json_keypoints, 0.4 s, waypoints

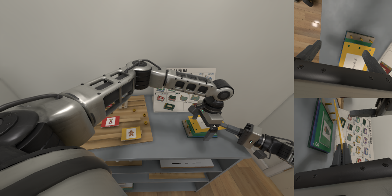R 597 -61 86, 11 98 -14, -13 16 98, 1. L 493 32 110, 0 0 -100, 78 63 0, 110. Base. Camera 109 54 504, 63 49 -60, 62 -79 0
{"right": {"points": [582.8, -178.6, 103.5, 598.0, -62.4, 75.7, 595.2, -58.9, 96.6]}, "left": {"points": [492.8, 31.3, 230.4, 543.0, 72.7, 110.5, 442.2, -9.1, 110.3]}, "base": [0.0, 0.0, 0.000]}

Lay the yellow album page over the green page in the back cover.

{"right": {"points": [581.4, -177.0, 103.3, 596.7, -60.7, 76.4, 594.1, -57.5, 96.0]}, "left": {"points": [492.4, 32.1, 231.7, 541.9, 72.1, 111.0, 441.1, -9.6, 112.4]}}
